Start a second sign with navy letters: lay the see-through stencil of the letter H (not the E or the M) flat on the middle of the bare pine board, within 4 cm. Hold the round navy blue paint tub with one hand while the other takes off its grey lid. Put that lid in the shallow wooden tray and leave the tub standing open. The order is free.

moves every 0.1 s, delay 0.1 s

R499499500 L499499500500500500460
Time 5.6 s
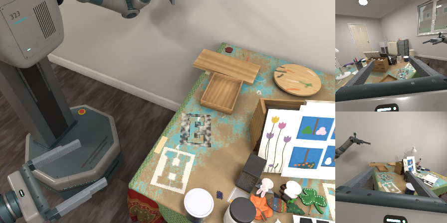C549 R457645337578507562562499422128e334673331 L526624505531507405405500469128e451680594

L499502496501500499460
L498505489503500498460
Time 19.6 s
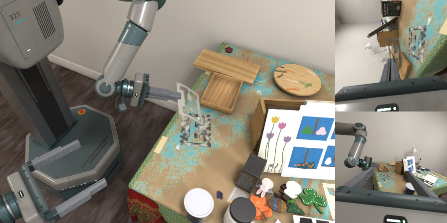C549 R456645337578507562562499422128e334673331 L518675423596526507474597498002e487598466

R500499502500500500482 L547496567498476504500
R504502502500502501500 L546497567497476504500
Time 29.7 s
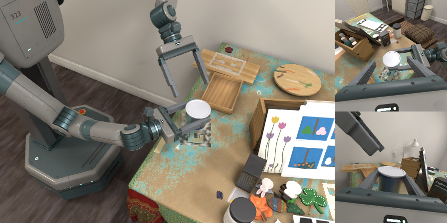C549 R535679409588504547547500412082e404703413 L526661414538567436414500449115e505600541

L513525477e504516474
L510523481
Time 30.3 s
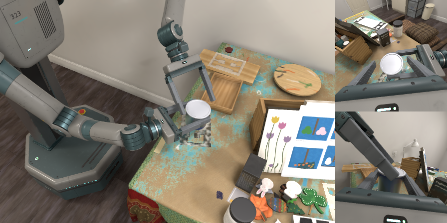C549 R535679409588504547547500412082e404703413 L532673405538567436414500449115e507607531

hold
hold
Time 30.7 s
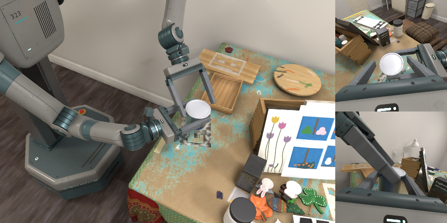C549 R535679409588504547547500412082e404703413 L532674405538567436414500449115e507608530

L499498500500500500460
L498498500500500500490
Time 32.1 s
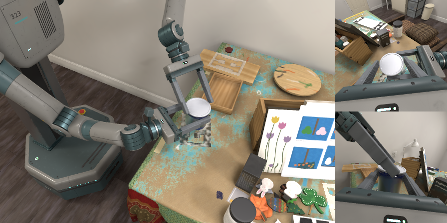C549 R535679409588504547547500412082e404703413 L532671405537567436414500449091e507607531

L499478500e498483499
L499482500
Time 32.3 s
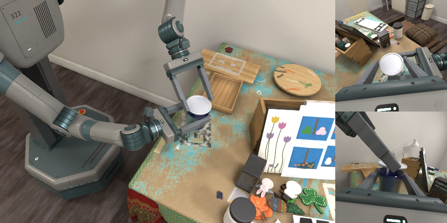C549 R535679409588504547547500412082e404703413 L532668405537567436414500449091e507605531

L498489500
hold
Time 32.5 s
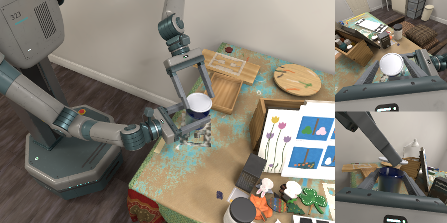C549 R535679409588504547547500412082e404703413 L532665405537567436414500449091e506602531

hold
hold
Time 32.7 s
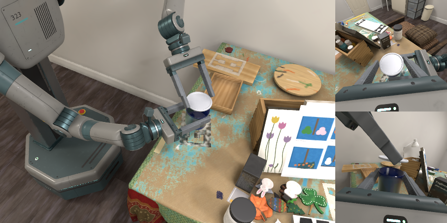C549 R535679409588504547547500412082e404704413 L532664405537567436414500449091e506601531

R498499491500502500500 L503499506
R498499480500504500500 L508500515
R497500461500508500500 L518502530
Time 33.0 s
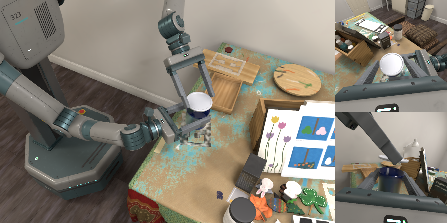C549 R535679408588504547547500412082e404704413 L532664405537567436414500449091e506601531

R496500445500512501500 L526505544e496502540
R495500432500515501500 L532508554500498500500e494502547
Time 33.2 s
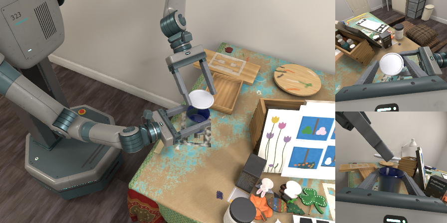C549 R535679403590504544544500410082e403704412 L535664409537567436414500449091e506601535

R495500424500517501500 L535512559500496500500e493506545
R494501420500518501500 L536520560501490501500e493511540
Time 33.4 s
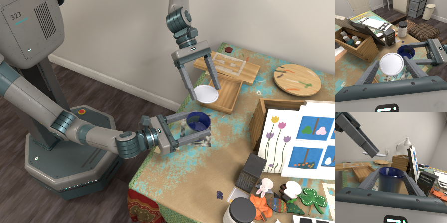C549 R534679389594505534534500406082e402704407 L541666420538567436414500449091e504602547

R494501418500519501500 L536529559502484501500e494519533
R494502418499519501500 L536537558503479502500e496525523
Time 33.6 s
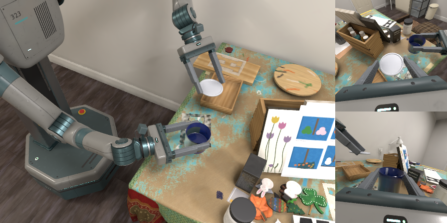C549 R534679379596505527527501404082e402703406 L546669428540567438416499446091e504603551

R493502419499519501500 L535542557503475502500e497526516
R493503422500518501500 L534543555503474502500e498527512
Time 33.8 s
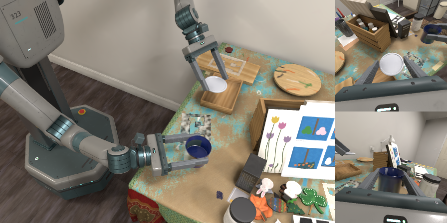C549 R533680366598506517517500401082e402703402 L552675437545569443422499437091e503606556

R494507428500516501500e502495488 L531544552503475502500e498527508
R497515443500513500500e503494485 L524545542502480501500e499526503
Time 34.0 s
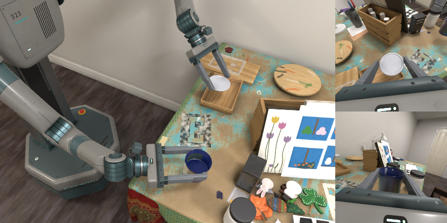C549 R532681353600506507507500400082e402702399 L558682447552570452433499426091e502611558

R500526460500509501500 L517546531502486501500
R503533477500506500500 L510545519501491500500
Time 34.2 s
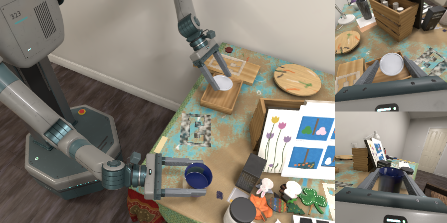C549 R532682342600507499499500400082e402701397 L563690454557572459443499418091e502615560

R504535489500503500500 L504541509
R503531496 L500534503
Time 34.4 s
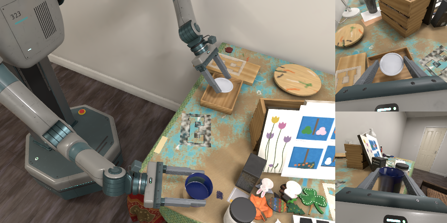C549 R532688337600507495495500400082e402701395 L565697458559572464448500415091e502619559

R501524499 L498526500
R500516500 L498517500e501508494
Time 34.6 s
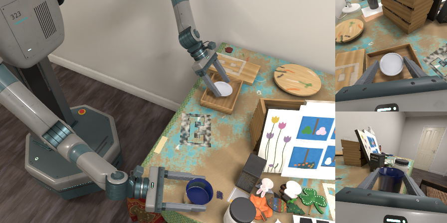C549 R533694336600507494494500400082e402701395 L566704459560572465449500414091e502624559

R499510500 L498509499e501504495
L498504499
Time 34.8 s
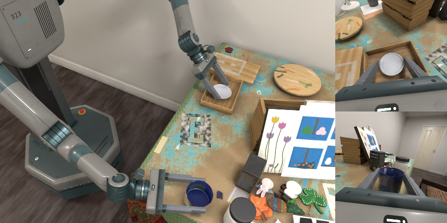C549 R534698336600507494494500400082e401701395 L566708459560572465449500414091e502626558

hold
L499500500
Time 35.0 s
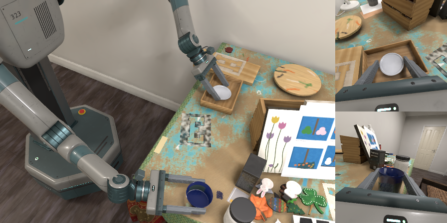C549 R534698336600507494494500400082e401701395 L566709459560572465449500414091e502626557

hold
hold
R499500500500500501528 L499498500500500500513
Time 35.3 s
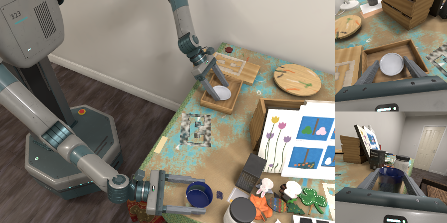C549 R533698336600506494494500400082e401701395 L566709459560572465449500414091e502626557

hold
hold
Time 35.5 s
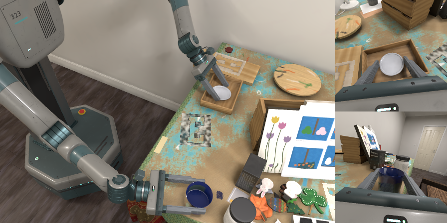C549 R533698336600507494494500400094e401701395 L566709459560572465449500414093e502626557

hold
R494497500 L496494501
